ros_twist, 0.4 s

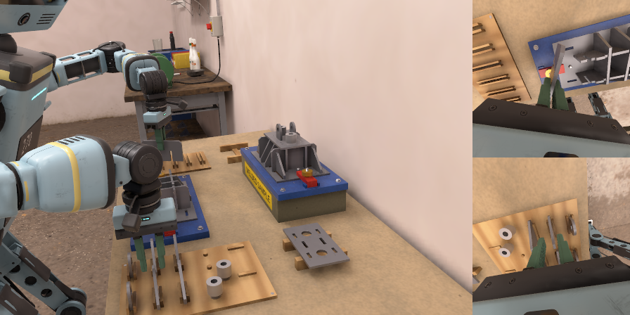R 382 -431 92, 0 0 -100, -100 1 0, 23. L 446 158 145, 0 1 -100, -45 -89 0, 6. Base. Camera 411 -1134 536, 20 92 -33, 97 -24 -7

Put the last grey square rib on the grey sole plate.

right_twist: {linear: {x: 0.000, y: 0.000, z: 0.000}, angular: {x: 0.00, y: 0.00, z: 0.00}}
right_gripper: {position: 0.023}
left_twist: {linear: {x: -0.039, y: -0.194, z: 0.035}, angular: {x: 0.00, y: 0.00, z: 0.97}}
left_gripper: {position: 0.000}
cmd_vel: {linear: {x: 0.000, y: 0.000}, angular: {z: 0.000}}
